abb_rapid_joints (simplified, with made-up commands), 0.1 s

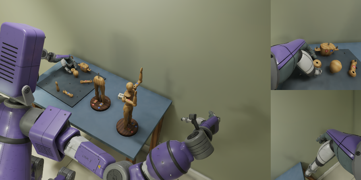R joints 130 111 -48 62 109 -80 29, 311 -695 359, 67 47 -57, 57 -82 0, 96, tips 15 -12 123, 21 106 124, 4 106 125, -13 107 122. L joints 108 41 -76 72 101 -39 21, 689 109 32, -10 -64 -76, -99 15 0, 23, tips 15 -20 125, 15 -73 126, 7 -44 74, -10 -40 66. Torso joints 229. Base. Camera -340 -616 1094, 68 19 -71, 33 -94 6
T_ROB_R: MoveAbsJ [129.7,111.1,-47.9,62.2,109.0,-79.7,29.1], v10, fine, tool0;
T_ROB_R: g_MoveTo 96.0;
T_ROB_R: Set_thumb [15.0,-12.1,123.1];
T_ROB_R: Set_index [21.1,105.7,124.2];
T_ROB_R: Set_middle [4.0,106.4,125.3];
T_ROB_R: Set_ring [-12.5,106.7,121.6];
T_ROB_L: MoveAbsJ [108.3,41.1,-75.7,71.8,101.4,-38.8,21.3], v10, fine, tool0;
T_ROB_L: g_MoveTo 23.5;
T_ROB_L: Set_thumb [14.6,-20.0,124.5];
T_ROB_L: Set_index [14.6,-73.2,125.6];
T_ROB_L: Set_middle [6.6,-43.7,74.2];
T_ROB_L: Set_ring [-10.0,-40.4,65.6];
Set_torso [229.4];
Set_base [0.0,0.0,0.0];

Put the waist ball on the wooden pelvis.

T_ROB_R: Set_index [21.1,105.6,124.3];
T_ROB_R: Set_ring [-12.6,106.7,121.6];
T_ROB_L: MoveAbsJ [107.4,40.8,-75.5,71.2,101.4,-38.3,20.5], v80, fine, tool0;
T_ROB_L: g_MoveTo 17.1;
T_ROB_L: Set_thumb [14.6,-25.0,124.5];
T_ROB_L: Set_index [14.6,-67.2,125.6];
T_ROB_L: Set_middle [6.6,-43.7,74.4];
T_ROB_L: Set_ring [-10.2,-40.6,65.5];
